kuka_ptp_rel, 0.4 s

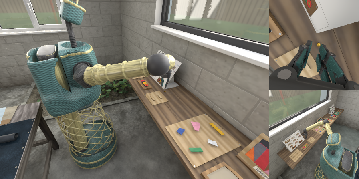R joints 122 47 50 104 108 70 6, 738 -276 89, 0 0 -100, 65 -76 0, 24. Torso joints 598. Base. Camera 32 -1070 733, 36 74 -57, 90 -44 1

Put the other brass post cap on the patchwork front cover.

PTP_REL {A1 -2.61, A2 0.32, A3 0.11, A4 -1.78, A5 -1.51, A6 -0.96, A7 -13.64}
